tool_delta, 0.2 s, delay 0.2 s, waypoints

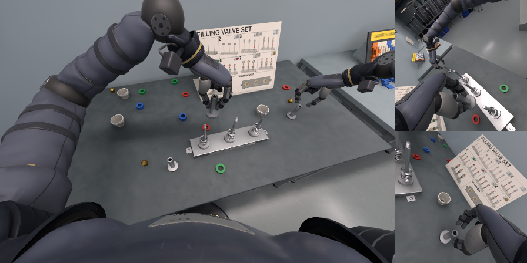R 449 405 421, 0 100 -1, -73 1 69, 27, tips 15 26 124, 24 68 126, 6 68 126, -10 40 66, -21 39 60. L 44 283 283, 0 100 -1, -100 0 0, 10, tips 15 -35 125, 23 -60 125, 6 -60 125, -10 -42 56, -22 -42 51. Base. Camera 504, 0 83 55, 100 0 0

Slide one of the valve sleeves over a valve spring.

R500500500500500500499t500500500i500501499m500500500r500500500l500499500 L500450503500499497490t501488496i500504499m500507497r500501501l501501501 B500500500
